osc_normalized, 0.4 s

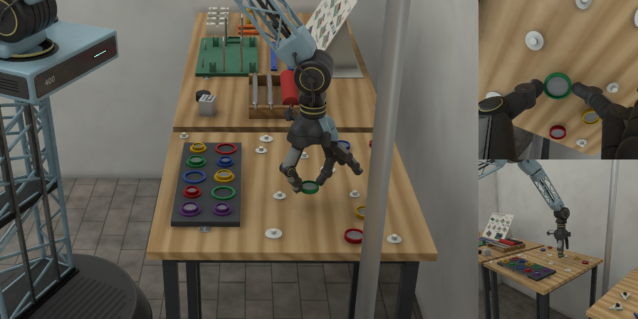R 804 90 67, 1 0 -100, 56 83 1, 42, tips 0 -34 176, 30 117 163, 0 31 178, -30 119 161. Camera 1299 -1281 934, -39 78 -49, 90 44 0

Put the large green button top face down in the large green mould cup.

[-0.632, -0.234, 0.009, 0.000, 0.000, 0.000, 0.64, 0.000, 0.000, 0.000, 0.000, 0.000, 0.000, 0.000, 0.000, 0.000, 0.000, 0.000, 0.000]
